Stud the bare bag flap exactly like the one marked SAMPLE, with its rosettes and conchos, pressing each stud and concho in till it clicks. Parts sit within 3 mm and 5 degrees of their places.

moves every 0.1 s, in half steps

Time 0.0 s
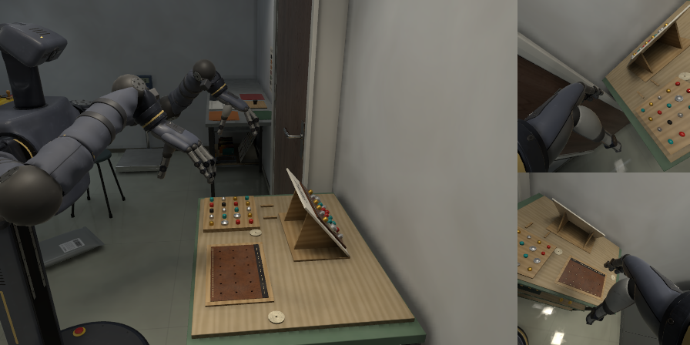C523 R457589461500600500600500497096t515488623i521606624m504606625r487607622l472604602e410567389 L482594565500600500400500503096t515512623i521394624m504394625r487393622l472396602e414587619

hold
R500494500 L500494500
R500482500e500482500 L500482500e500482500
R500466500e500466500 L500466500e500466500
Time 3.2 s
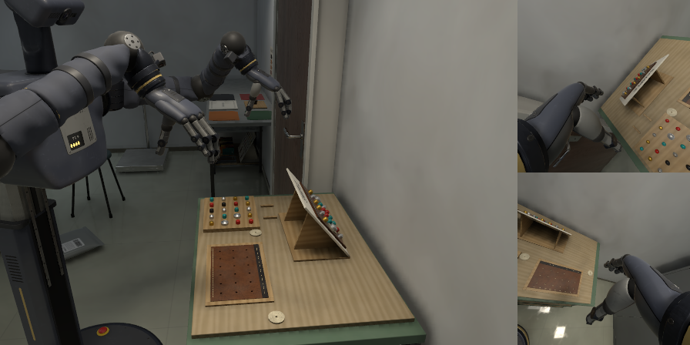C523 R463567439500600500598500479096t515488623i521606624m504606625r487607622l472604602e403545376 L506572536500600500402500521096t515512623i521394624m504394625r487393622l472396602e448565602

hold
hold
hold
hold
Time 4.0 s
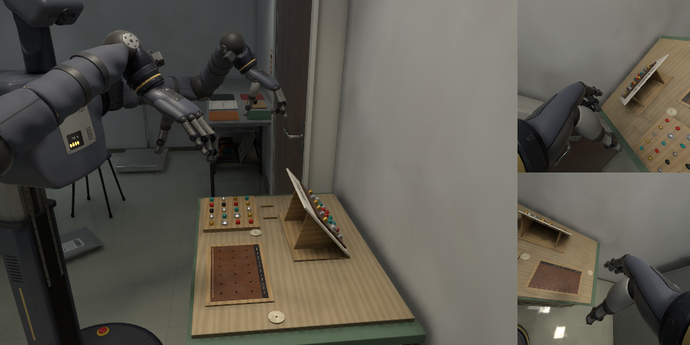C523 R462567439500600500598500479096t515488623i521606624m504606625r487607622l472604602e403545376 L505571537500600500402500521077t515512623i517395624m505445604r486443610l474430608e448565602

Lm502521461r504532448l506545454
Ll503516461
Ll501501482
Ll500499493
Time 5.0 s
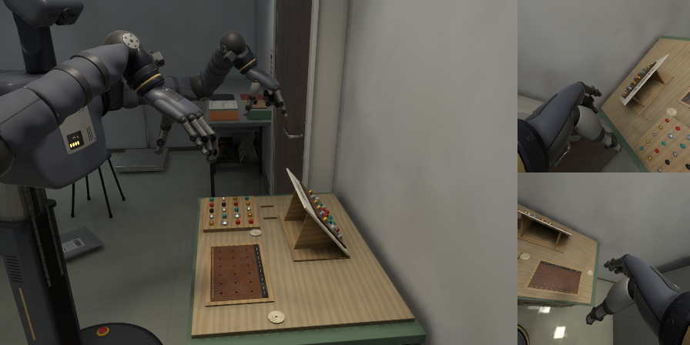C523 R463567439500600500598500479096t515488623i521606624m504606625r487607622l472604602e403545376 L505571537500600500402500520072t515512623i515395624m506456575r490460566l478461560e448565602

L508506497500488500500t500488501i500517498
L515512494500480500500i500515496
L523518492500472500500t500489499i500513487
L533526486500468500500t500490494i501511485
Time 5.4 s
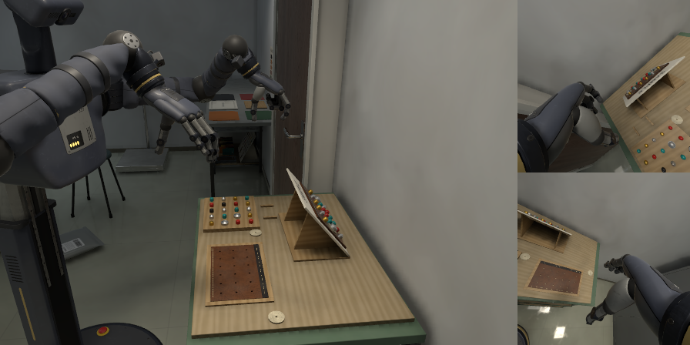C523 R462567439500600500598500479096t515488623i521606624m504606625r487607622l472604602e403545376 L509575535500600500400500503045t515497624i515418616m506456575r490460566l478461560e450565599

L542532482502464499500t500488487i500504492
L549538482502462499500t501489484i501502495
L554542480500462500500t500493493i500501499
L556546479500462500500t500492502i502510496m500500497r500500498l501500498
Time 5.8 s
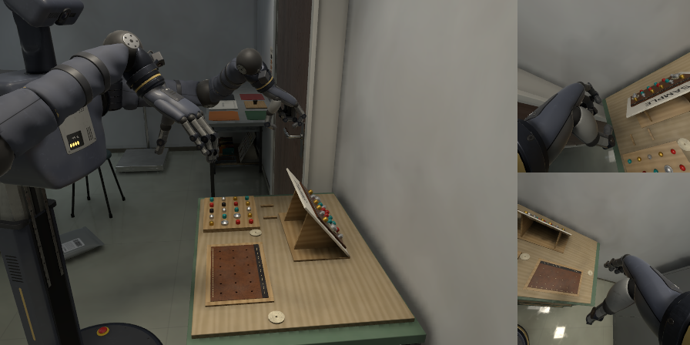C523 R463567439500600500598500479096t515488623i521606624m504606625r487607622l472604602e403545376 L520583531499600500403499475030t516484610i516422608m506456575r490460566l478461560e456567589

L556544479501464497500t500499497i500501499m500500499r500500499l501500500
L556544477501464497500t500494495i501505498m500500499r500500499l501500499
L556544477499462498500t500502495i499496501m500500501r500500501l500500501
L556542479499462498500
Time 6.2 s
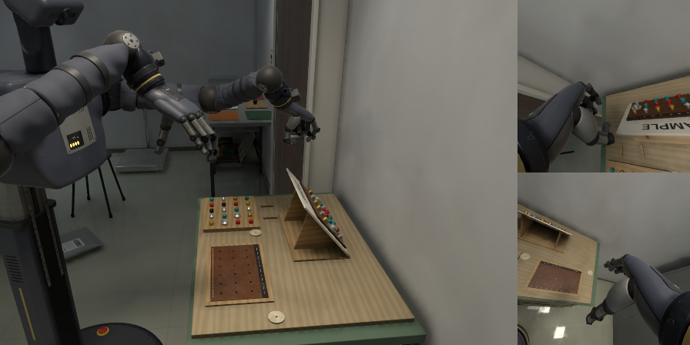C523 R463567439500600500598500479096t515488623i521606624m504606625r487607622l472604602e403545376 L533593526499600500414499449025t516481607i516425607m506456574r490460566l479461559e461569574

L556542479502464499500
L551538481502468499500
L541532483499472498500i500499500
L530522489499480498500
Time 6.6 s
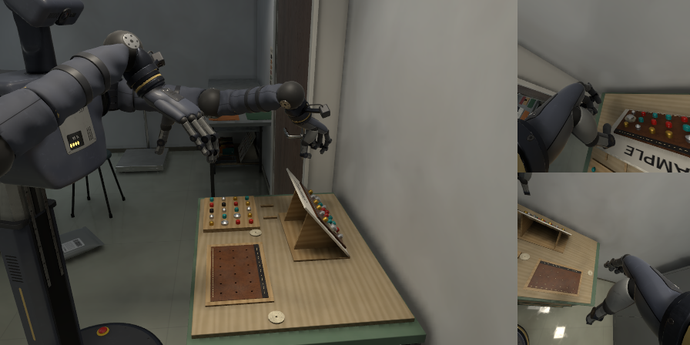C523 R463567439500600500598500479096t515488623i521606624m504606625r487607622l472604602e403545376 L543601522499600500428499431029t516483607i516423608m506456574r490460566l479461560e463569557

L519514493501488497500
L511506496
L506504498
hold
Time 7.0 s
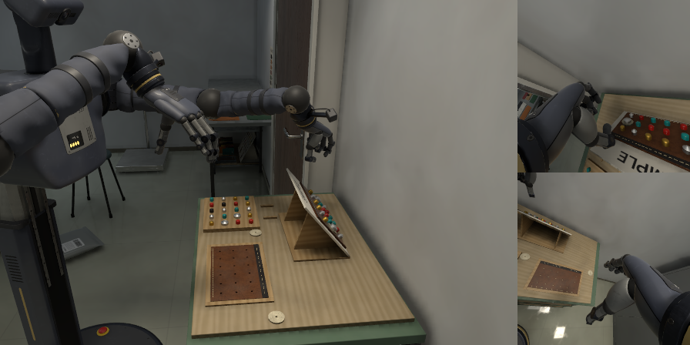C523 R463567439500600500598500479096t515488623i521606624m504606625r487607622l472604602e403545376 L545603521500600500431500428029t516483607i516422608m506456574r490460566l479461560e463568551

hold
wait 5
Rm500499500
Ri498500500m500485500r500492501l500499501
Ri496500500m500453485r500462496l502480507
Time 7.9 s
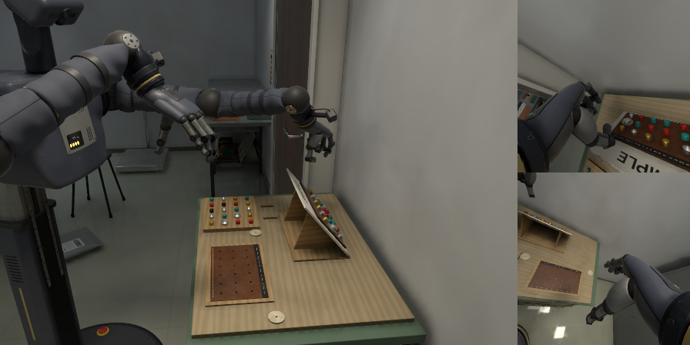C523 R463567439500600500598500479096t515488623i521606624m504602625r488605622l472604602e403545376 L545603521500600500430500428029t516483607i516422608m506456574r490460566l479461560e463568551

Ri495500500m501445465r502438471l505448498
Rm502460454r502448450l507438471
Ri498500500m502484465r503475452l505460452
Rr501496474
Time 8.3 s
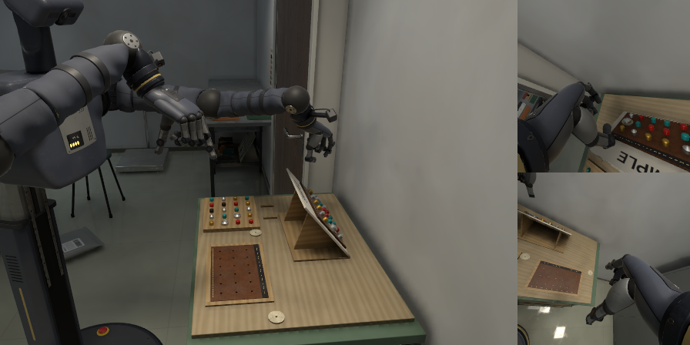C523 R463567439500600500598500479072t515488623i516605624m506544577r490540571l479537569e403545376 L545603521500600500430500428029t516483607i516422608m506456574r490460566l479461560e463568551

Rl500501483
Rr500500498l501500498
R502502499t500508501i500492501r500500499l500501498
R504506499t500512501i500489501
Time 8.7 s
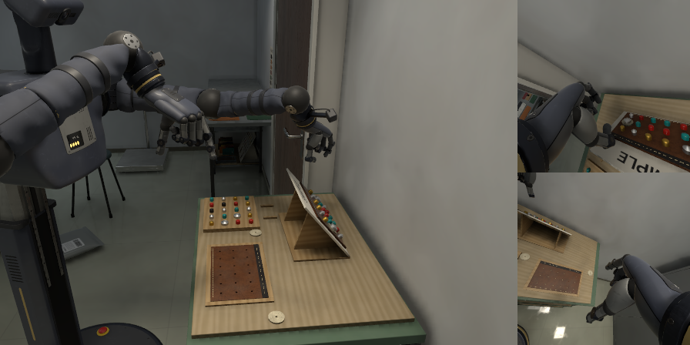C523 R463567439500600500598500479064t515493624i515600625m506544575r490540567l479539561e403545376 L545603521500600500430500428029t516483607i516422608m506456574r490460566l479461560e463568552

R509516495502500499500t500513501i500488501
R516528490504498499500t500510497i500487491
R525542487504498499500t500511491i500486486
R534558481504500499500t501513483i501489484
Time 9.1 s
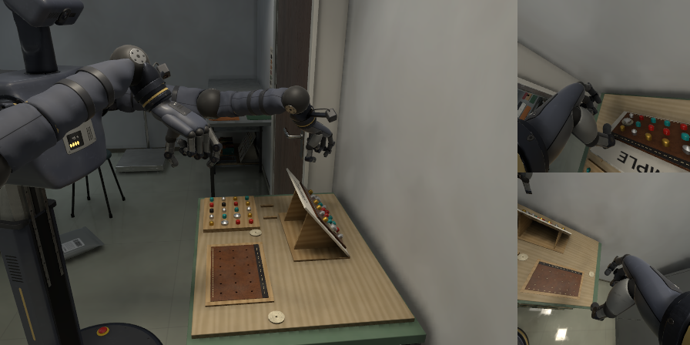C523 R467574437501600502598500480038t516509619i516581614m506544575r490540566l478539560e402549375 L545603521500600500430500428029t516483607i516422608m506456574r490460566l479461560e463568552

R543570478504500499500i500497493
R547578476506498498500i500498496
R550582475t499501500i500498499
R550584473503498497500t499506500i501493497m500500497r500500498l501500498
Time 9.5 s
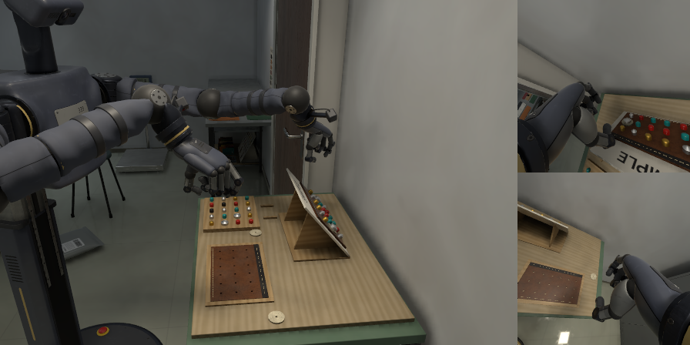C523 R478592431501600505598500481030t516516608i516577608m506544574r490540566l478539560e400558373 L545603521500600500430500428029t516483607i516422608m506456574r490460566l479461560e463568552

R550584475505498496500t500502499i500499500m500500499r500500499l501500500
R550584475505498496500t500500498i500502500m500500501r500500501
R550584475505500496500r500500501
R550584475506500498500
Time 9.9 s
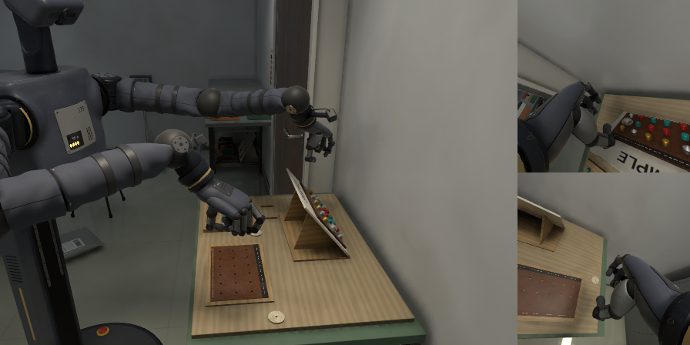C523 R489610426503600509598499482028t516517607i516577608m506544574r490540566l479539560e401567374 L545603521500600500430500428029t516483607i516422608m506456574r490460566l479461560e463568552

R550584475504498499500t500499500
R552584472503498497500
R552584474505500496500
R550584475505500496500
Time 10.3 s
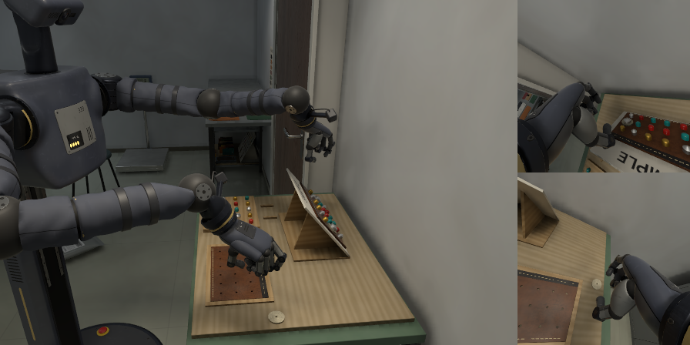C523 R499626421503599512599499483029t516517607i516577608m506544575r490540566l479539560e403575377 L545603521500600500430500428029t516483607i516422608m506456574r490460566l479461560e463568552

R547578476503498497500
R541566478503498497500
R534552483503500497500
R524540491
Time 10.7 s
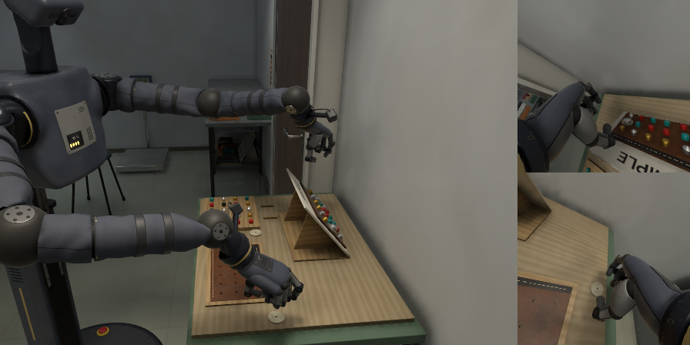C523 R508643416504599515599498484029t516516607i516577608m506544575r490540566l479539560e408581382 L545603521500600500430500428029t516483607i516422608m506456574r490460566l479461560e463568552

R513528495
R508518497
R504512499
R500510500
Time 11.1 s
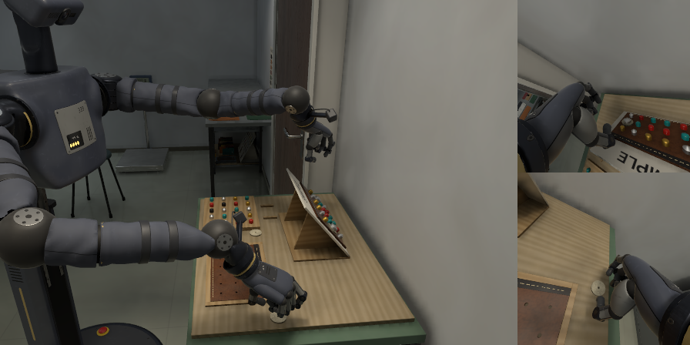C523 R510647415505599515599497484029t516516607i516577608m506544575r490540566l479539560e409583384 L545603521500600500430500428029t516483607i516422608m506456574r490460566l479461560e463568552

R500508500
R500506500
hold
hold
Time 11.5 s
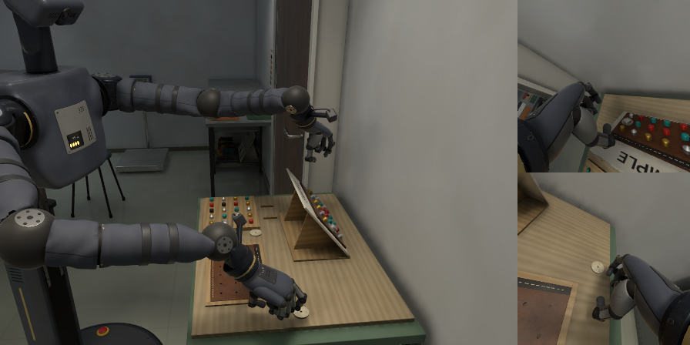C523 R510648415505599515599497484029t516516607i516577608m506544575r490540566l479539560e409584384 L545603521500600500430500428029t516483607i516422608m506456574r490460566l479461560e463568551

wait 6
R504498500
R510496503
R520492508
R529490510
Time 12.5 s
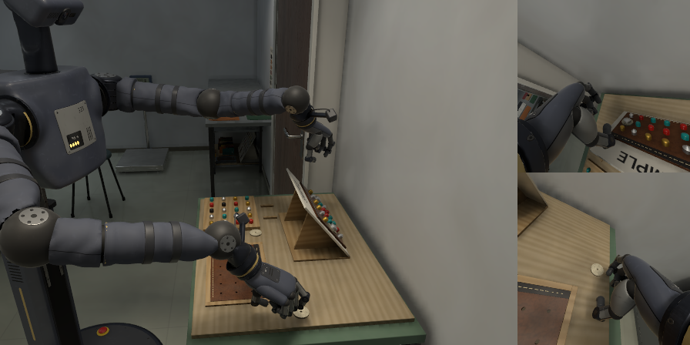C523 R512647416505599515599497484029t516516607i516577608m506544575r490540566l479539560e411584386 L545603521500600500430500428029t516483607i516422608m506456574r490460566l479461560e463568551

R541488513
R548486514
R541488513
R527496509
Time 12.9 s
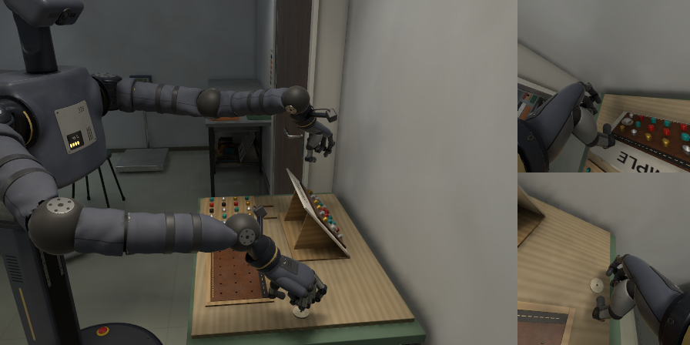C523 R521644418505599515599498484029t516516607i516577608m506544575r490540566l479539560e418583393 L545603521500600500430500428029t516483607i516422608m506456574r490460566l479461560e463568552

R514500503
R506504500
R503506501
R501508502
